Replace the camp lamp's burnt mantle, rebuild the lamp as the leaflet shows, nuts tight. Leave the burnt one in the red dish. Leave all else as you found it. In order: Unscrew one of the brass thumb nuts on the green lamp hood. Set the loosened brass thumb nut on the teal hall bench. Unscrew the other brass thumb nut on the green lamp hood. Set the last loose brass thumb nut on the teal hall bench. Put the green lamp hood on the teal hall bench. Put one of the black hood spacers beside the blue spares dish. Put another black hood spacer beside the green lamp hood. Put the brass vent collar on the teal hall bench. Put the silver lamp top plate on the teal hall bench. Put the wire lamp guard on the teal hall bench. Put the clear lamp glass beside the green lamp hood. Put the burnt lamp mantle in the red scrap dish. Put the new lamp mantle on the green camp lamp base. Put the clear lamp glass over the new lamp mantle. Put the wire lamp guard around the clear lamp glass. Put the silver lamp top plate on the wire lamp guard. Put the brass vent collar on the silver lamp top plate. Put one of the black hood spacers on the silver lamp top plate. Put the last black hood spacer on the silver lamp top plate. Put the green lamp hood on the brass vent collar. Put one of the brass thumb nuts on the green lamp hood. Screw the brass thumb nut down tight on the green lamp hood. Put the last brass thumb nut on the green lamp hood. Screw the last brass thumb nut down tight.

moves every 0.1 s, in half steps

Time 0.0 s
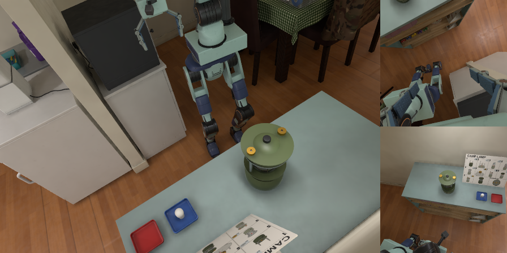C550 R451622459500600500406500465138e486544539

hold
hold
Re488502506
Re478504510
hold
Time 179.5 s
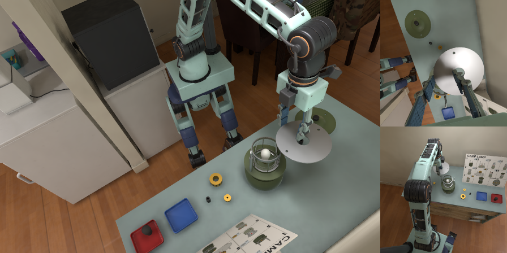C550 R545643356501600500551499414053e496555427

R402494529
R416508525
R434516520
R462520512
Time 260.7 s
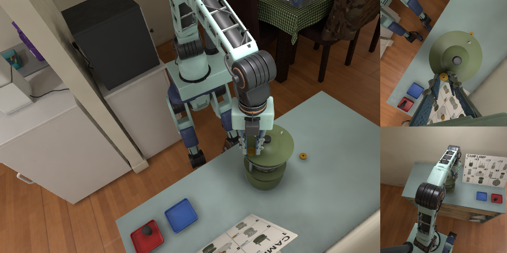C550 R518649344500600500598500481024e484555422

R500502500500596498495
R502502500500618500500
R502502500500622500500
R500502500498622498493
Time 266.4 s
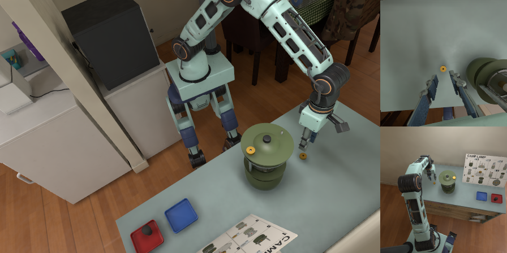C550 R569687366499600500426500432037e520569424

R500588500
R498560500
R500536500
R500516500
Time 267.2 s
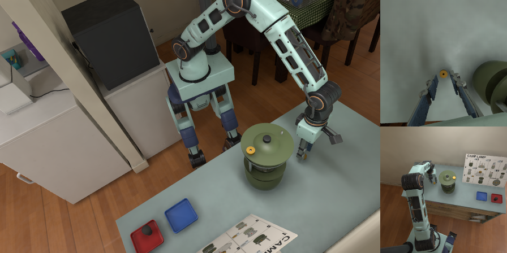C550 R569699366500600500426500432037e523575420

R500516500
R500524500
R500524500500498500500
R502518500
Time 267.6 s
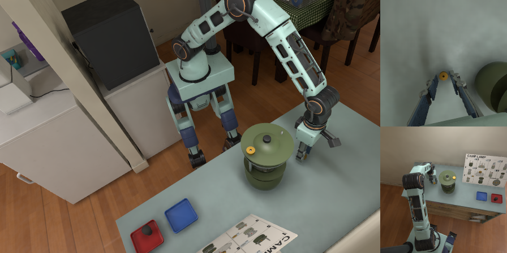C550 R569704366500600500427500432037e524577418

R502510500
R500504500
hold
hold
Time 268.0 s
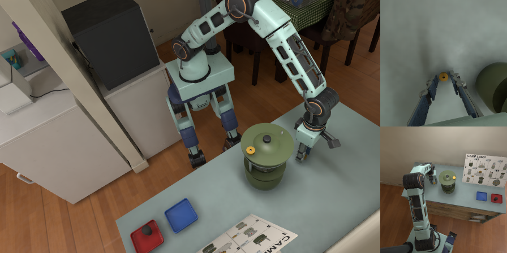C550 R569704366500600500427500432037e525578418

R500498500500500500483
hold
R500500500
hold
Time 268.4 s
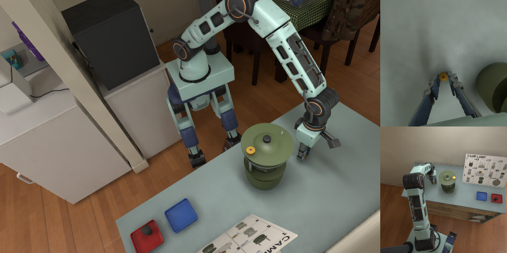C550 R569704366500600500427500432025e525578418

hold
R500500500500500500492
hold
hold
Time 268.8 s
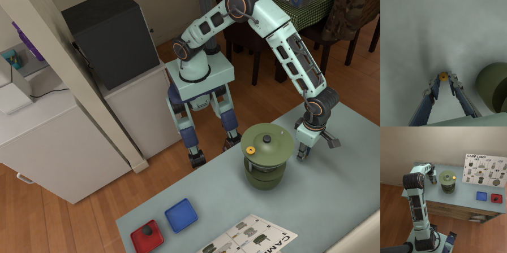C550 R569704366500600500427500432024e525578418

R500484500
R500464500500498500500
R498434500500486500500
R494412500500472502500
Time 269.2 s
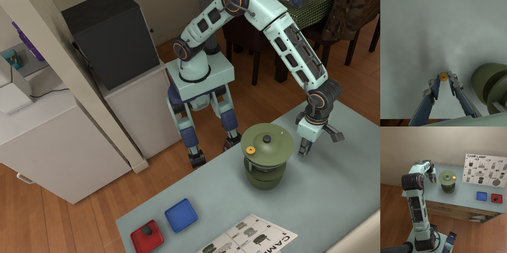C550 R569694366500600500432500426024e522574420

R490396498500454502500
R486392496500438502500
R480390494502424502500e452460518
R472392494502416502500e452464516
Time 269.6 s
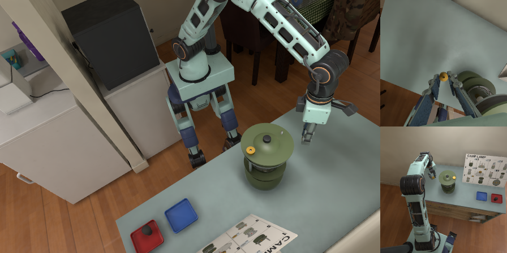C550 R565671365500600500475500403024e512564424

R464396492502406502500
R456402490502398502500
R450414488502392502500
R448430488500388502500
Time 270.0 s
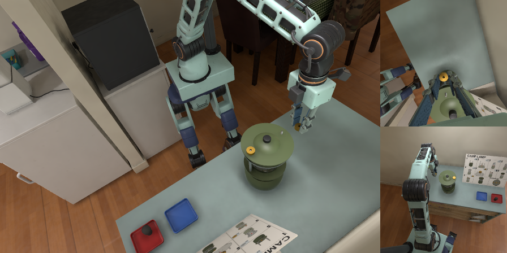C550 R555650363500600500550500413024e500557427

R452450488500392502500
R456464488502398502500
R466480490502412502500
R474490494500426502500
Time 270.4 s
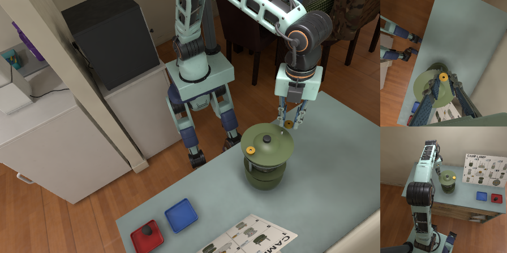C550 R547644360500600500594500467024e492554427

R482496496500440502500
R486498498500450502500
R490502498500458500500
R492504498500464500500
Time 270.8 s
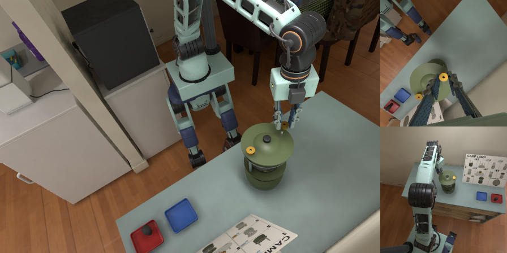C550 R544644360500600500600500503024e490554427

R494502498500468500500
R496504498500472500500
R498508500500478500500
R498510500500484500500
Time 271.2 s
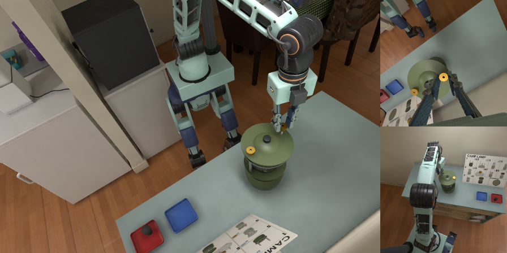C550 R543645360500600500598500522024e489554426

hold
R500502500500498500500
R500500500
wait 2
R500508500
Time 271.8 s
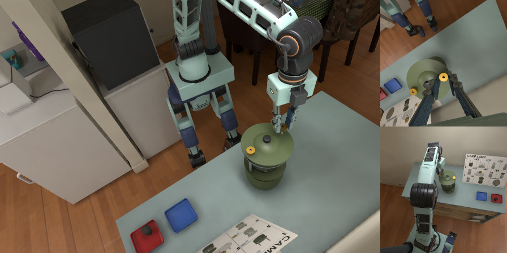C550 R543645360500600500597500524024e488554426

R500516498
R500518498
R500516500
R500512500
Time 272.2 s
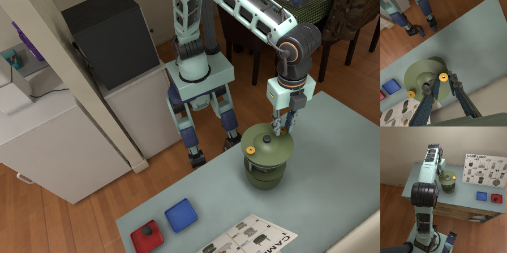C550 R543649359500600500597500524024e489555425

hold
R500504502
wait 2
R500504502502546500500
R500504502502594500500
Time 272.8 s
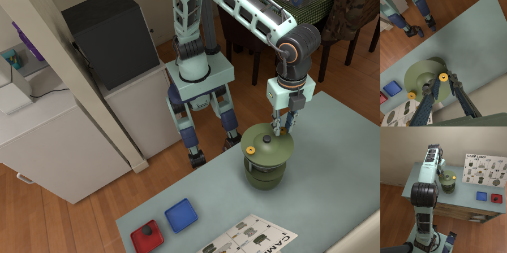C550 R543649359500600500599500511024e489555425

R500504502500612498500
R500504502500616498500
R500504500500616498500
R500504500500616500500
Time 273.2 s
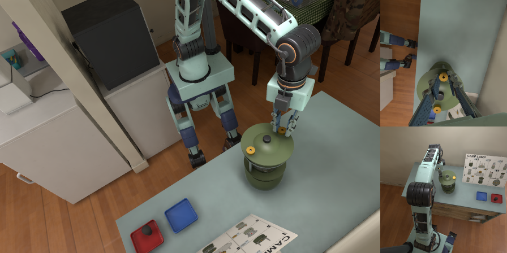C550 R543649359500600500575500433024e492554427

R500504500500616500500
R500504500500614498500e522500514
R500504500500616498500
R500504500500616500500
